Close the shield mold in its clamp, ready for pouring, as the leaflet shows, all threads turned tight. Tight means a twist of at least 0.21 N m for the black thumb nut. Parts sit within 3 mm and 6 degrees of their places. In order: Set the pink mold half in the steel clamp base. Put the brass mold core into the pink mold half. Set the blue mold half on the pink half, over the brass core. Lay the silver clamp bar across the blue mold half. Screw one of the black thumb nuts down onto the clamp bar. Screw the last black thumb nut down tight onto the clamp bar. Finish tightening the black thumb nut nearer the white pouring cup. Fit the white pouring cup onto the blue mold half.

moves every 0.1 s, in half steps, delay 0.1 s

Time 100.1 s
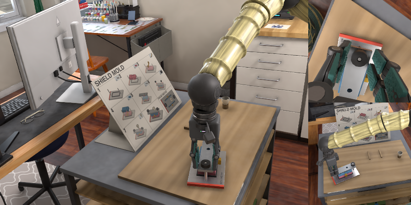C527 R527649440500600500402500518042e604549522

R500500500500388502500e480550538
R500500500500388502500e483548535
R498498500500390500500e483546529
R498500500500392500500e484546525
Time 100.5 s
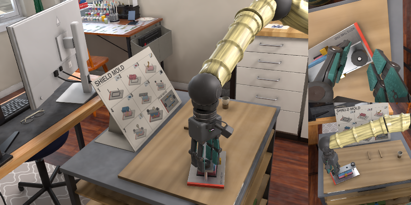C527 R527649440499600500421499439042e600559531

R500500500500392500500e486544521
R500500498500394500500e486542517
R500500498500394500500e487542515
R500500498502394500500e489538513
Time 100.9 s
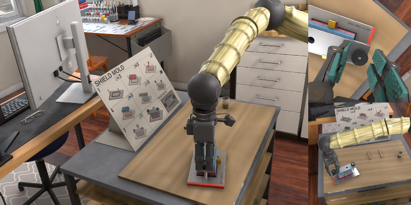C527 R527649440500600499489499401042e597569536

R500500498500396500500e489538511
R500500498500394500500e491536511
R500502500500394500500e491534509
R502500498500394500500e493532509
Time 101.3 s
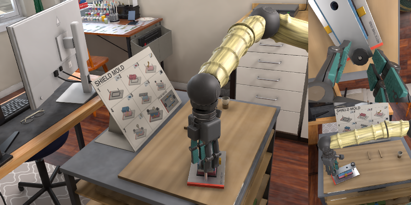C527 R527649440500600499564500423042e595577538

R502500500500396500500e493530507
R502500498500394500500e493532507
R500500500500394500500e493528505
R500500500500396500500e495526506
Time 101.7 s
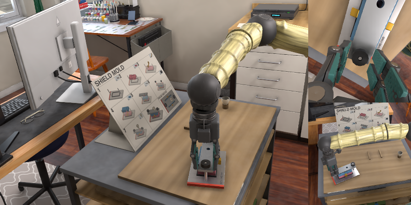C527 R527649440500600499600500492042e593584540

R502500500500394502500e495526506
R502500500500394500500e495526506
R502500500500396500500e496522504
R500502500500400500500e496520502
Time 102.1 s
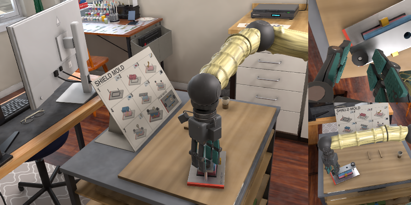C527 R527649440500600500576500565042e592590541

R500500500500400500500e496518500
R500498500500400500500e498516502
R502500500500400500500e498520504
R502500502500400500500e498520504
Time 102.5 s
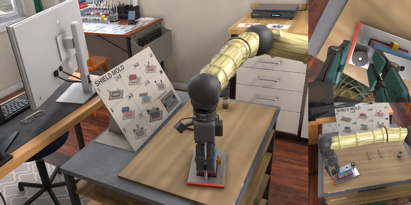C527 R527649440500600500510500599042e592594542

R500500502500428500500
R500500500500470500500
hold
hold
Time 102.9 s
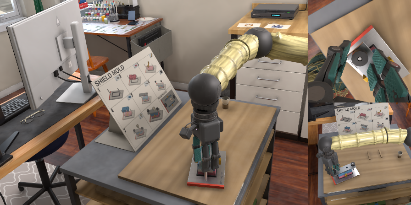C527 R528649440500600500469500595042e591596542

hold
R500500500500504500460
R500500502500514500460
R500498500500548500460e502496502
R500498500500580500472e502490500
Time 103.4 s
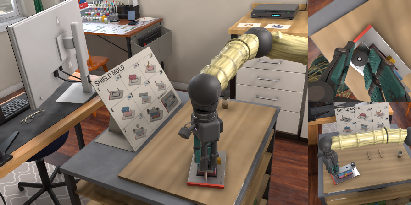C527 R527649440500600500478500598026e591596542

R500498500500596500500e502484498
R500498500502600500500e504478498
R500498498502600500500e503478494
R500498498500600500500e502480496
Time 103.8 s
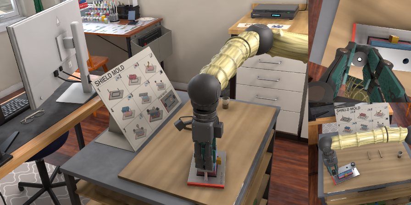C527 R527649440500600500547500588025e592593542

R500498498500600500500e504476496
R500498498502600500500e505476494
R500498498502600500500
R498498498500596500500e505476494
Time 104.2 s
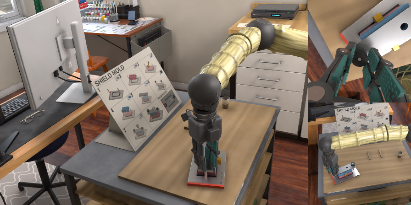C527 R527649440500600500595500532025e593588541

R498498498500578500500
R498498498500560500500e502486496
R498498498500552500500
R498498498500550500500e502488496
